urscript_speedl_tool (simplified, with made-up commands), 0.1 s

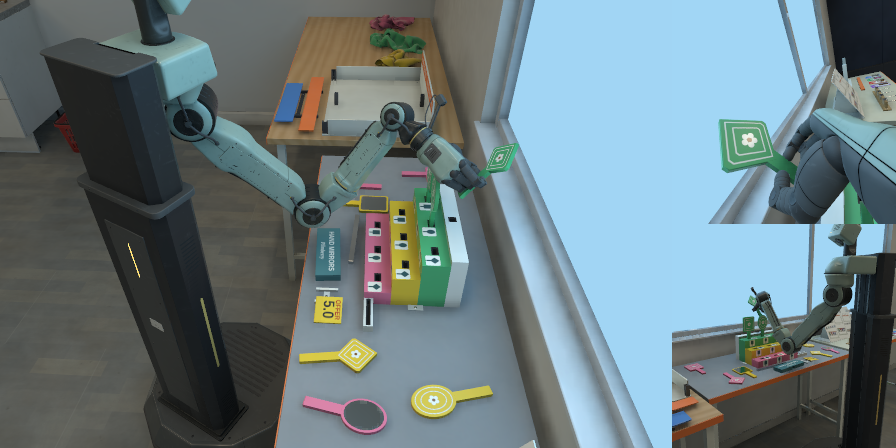R 350 685 1022, 82 58 -2, 2 -7 -100, 8, tips 22 37 129, 24 73 130, 8 54 76, -13 51 67. Base. Camera 994, 0 63 78, 100 1 0

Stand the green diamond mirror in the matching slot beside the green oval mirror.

speedl(in_tool([-0.075, 0.196, -0.076, -0.11, 0.64, 0.22]), a=5)
rq_move(255)
set_thumb([0.000, 0.000, 0.000])
set_index([0.000, 0.000, 0.000])
set_middle([0.000, 0.000, 0.000])
set_ring([0.000, 0.000, 0.000])
set_base([0.000, 0.000, 0.00])
